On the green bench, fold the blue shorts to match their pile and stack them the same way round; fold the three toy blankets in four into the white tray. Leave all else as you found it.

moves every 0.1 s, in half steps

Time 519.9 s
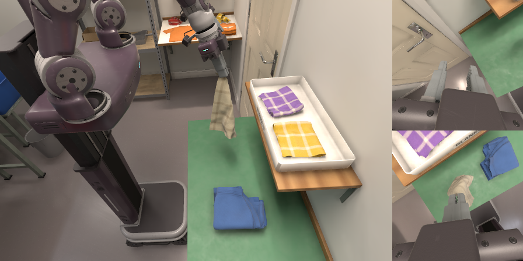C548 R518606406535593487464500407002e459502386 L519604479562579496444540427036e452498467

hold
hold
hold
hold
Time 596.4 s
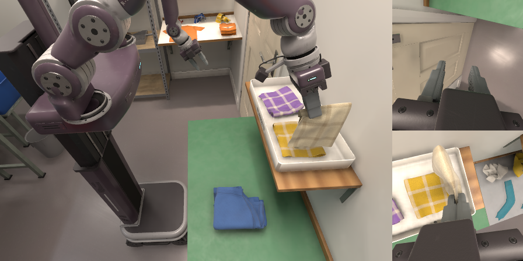C548 R567599346537589474491476403005e485514359 L500649494550587502413550499041e462530486

R496522486498512499500
R496530486497516501500
R498530487497514501500
R498530492496510500500
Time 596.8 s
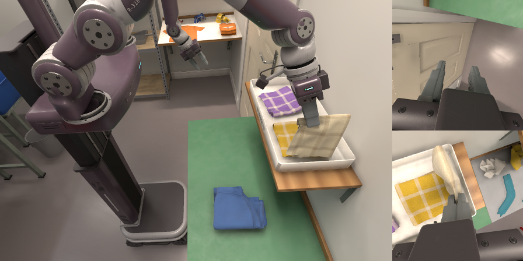C548 R567604343534589470483474405005e487518359 L500649494550587502413550499041e462530486

R499530495497508498500
R498522503496504500500
R496514514496500500500
R496508523496498500500
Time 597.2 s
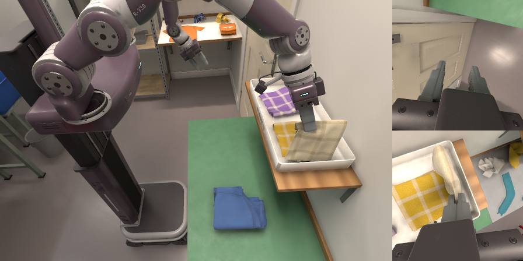C548 R567610345533588466480471406005e490521361 L500649494550587502413550499041e462530486

R496508530495496501500
R498508531495496501500
R498508531493496500500
R497508528493496500500
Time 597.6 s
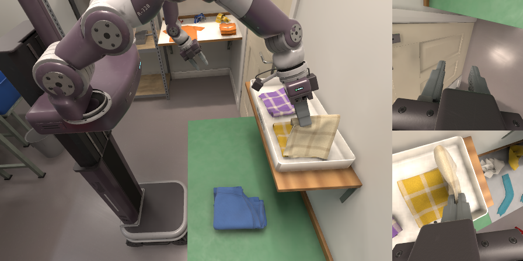C548 R567611351533587463482467407005e490523366 L500649494550587502413550499041e462530486

R497508528495496501500
R496508526495496501500
R497510524495498501500
R497514524495498501500
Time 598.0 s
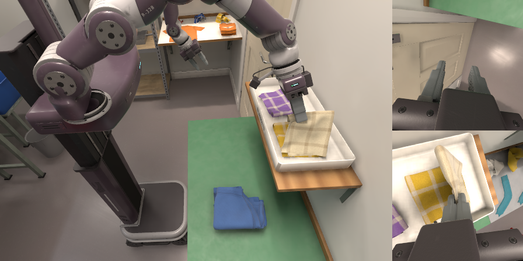C548 R567614357533585460485463408005e491525370 L500649494550587502413550499041e462530486

R496516523495498501500
R497510512496498500500
hold
hold
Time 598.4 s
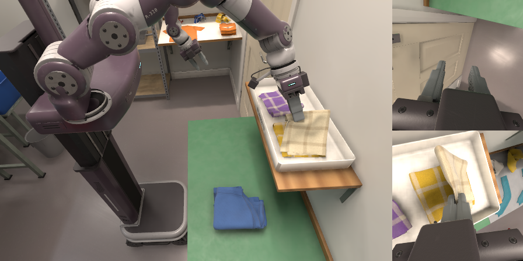C548 R567616360533584458486460409005e492527372 L500649494550587502413550499041e462530486

R497498498
hold
hold
R499508506497502501500
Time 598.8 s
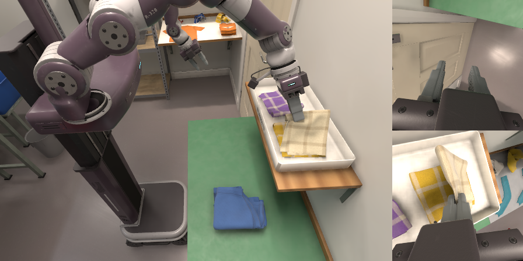C548 R567616360533584458486460409005e492527372 L500649494550587502413550499041e462530486

R498518515495502501500
R496524519495502501500
R496522519495502501500
R497522517495502501500
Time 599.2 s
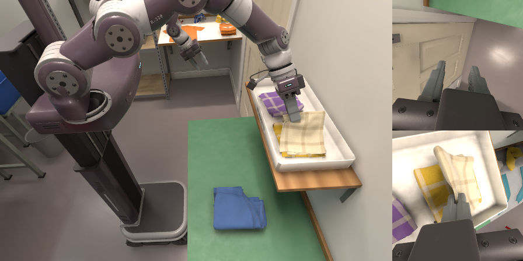C548 R567621364531583454485456411005e494532376 L500649494550587502413550499041e462530486

R497524517495502501500
R498526515496502500500
R496526514496502500500
R496526514496502500500
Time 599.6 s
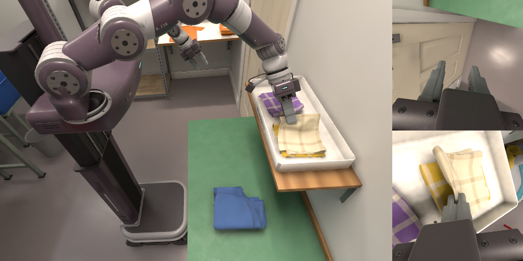C548 R567627368530582451484453413005e495538380 L500649494550587502413550499041e462530486

R497522512496500500500
R498514508497500498500
R497504501
hold
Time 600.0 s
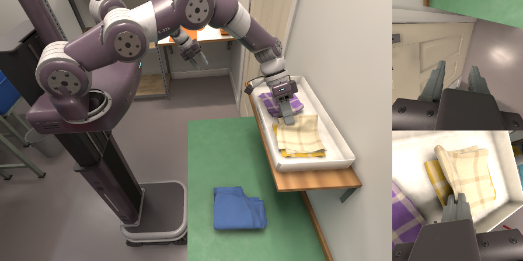C548 R567630369531580449484452414005e496542382 L500649494550587502413550499041e462530486

hold
hold
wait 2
R498496496
hold
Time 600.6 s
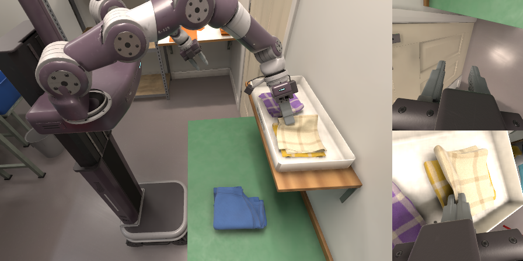C548 R567629369531580449484452414005e496542382 L500649494550587502413550499041e462530486

hold
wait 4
R496498502500500500510
R496498507500500500513
R498498508
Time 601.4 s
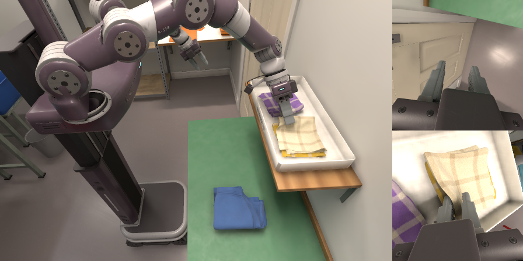C548 R567629370531580449484452414018e496542382 L500649494550587502413550499041e462530486

R498496508
R497494512
R497490517
R497484521
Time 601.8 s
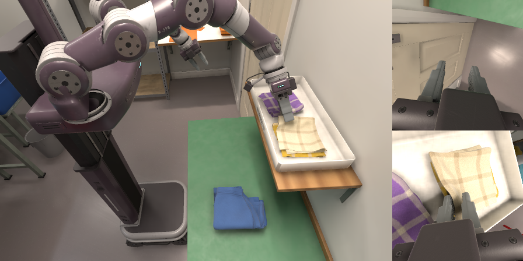C548 R567629373531580449484452414018e495542384 L500649494550587502413550499041e462530486

R497478521502500501503
R495470520
R491460515504498500510
R483446509507498500500
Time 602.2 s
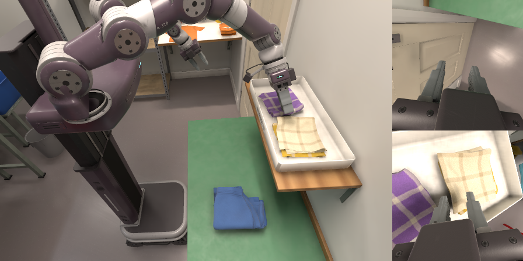C548 R566623378531581450484453413031e493539385 L500649494550587502413550499041e462530486

R478436501507498500500
R483456497
R490482497502500501500
R498498496
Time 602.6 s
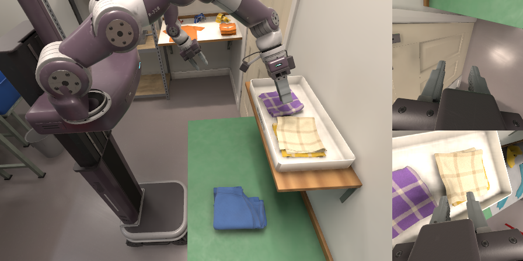C548 R563614378531583453485456412031e490530384 L500649494550587502413550499041e462530486

hold
hold
hold
R476478497510496494513 L497496498500500500510
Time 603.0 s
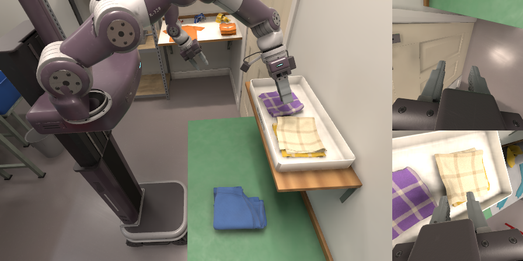C548 R564614378531583453485456412031e490530384 L500649494550587502413550499041e462530486

R455460497520492491526 L497498498500500500520
R442456496525490489500
R439466494524490491511 L495496497500500500510
R437476493522490490500
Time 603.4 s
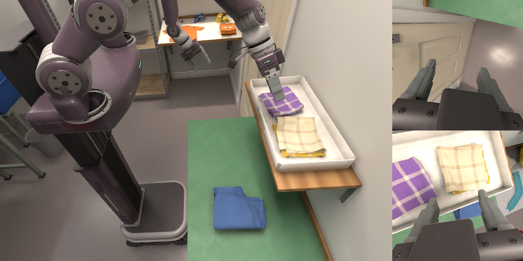C548 R554607378540586468489470405068e480513378 L500649494550587501413550499071e462530486

R437482493521490489511 L499498497500500500509
R437484493521490489500
R434486493521490489512 L498498499501500498510
R430490493521490489500 L498498499
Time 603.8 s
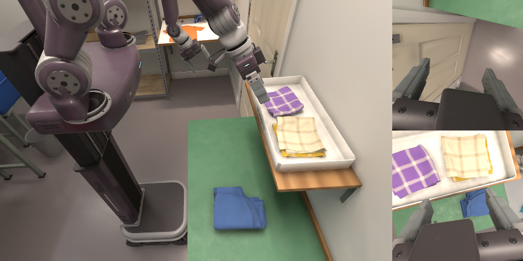C548 R543604377548586482493483402090e469502372 L500649494550587501413550499090e462530486

R430494493518490490500e452470476
R450500494512494495500e471482485
Re491494495
R497502498
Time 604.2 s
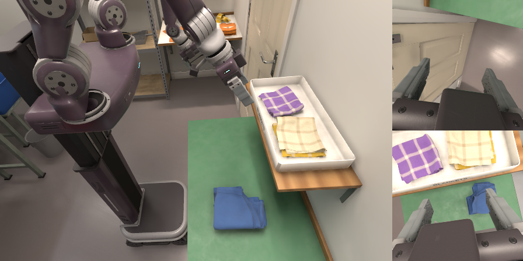C548 R532603376554584494498494400091e462497369 L500649494550586502414551499090e462530486

hold
hold
hold
L494496499
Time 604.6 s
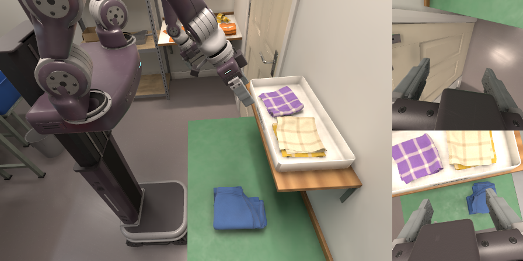C548 R532603376553585494498494400091e462497369 L500649494550586501414550499090e462530486

hold
hold
R498500499
hold
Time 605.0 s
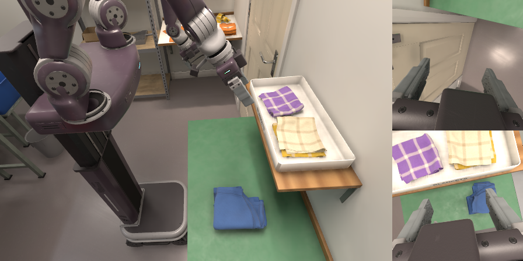C548 R532603376553584494498494400091e462498369 L500649494550586502414550499090e462530486

hold
hold
hold
hold
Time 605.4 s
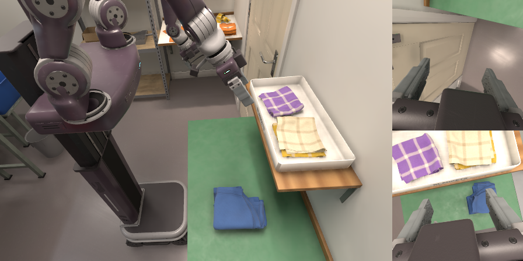C548 R532603376553584494498494400091e462497369 L500649494550586502414550499090e462530486

hold
hold
hold
hold
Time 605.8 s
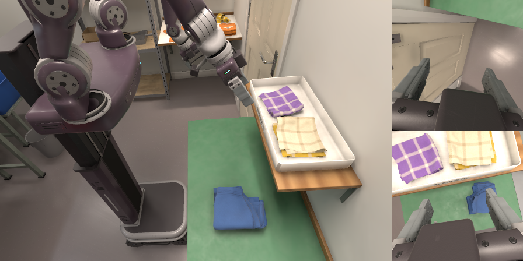C548 R532603376553584494498494400091e462497369 L500649494550586502414550499090e462530486

hold
hold
hold
hold
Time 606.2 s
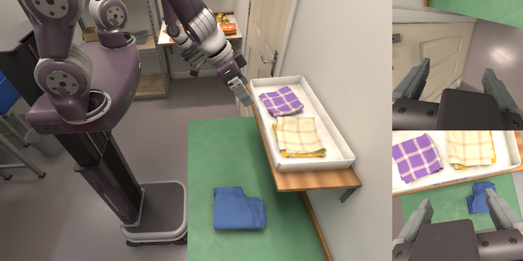C548 R532603376553584494498494400091e462497369 L500649494550586502414550499090e462530486

done
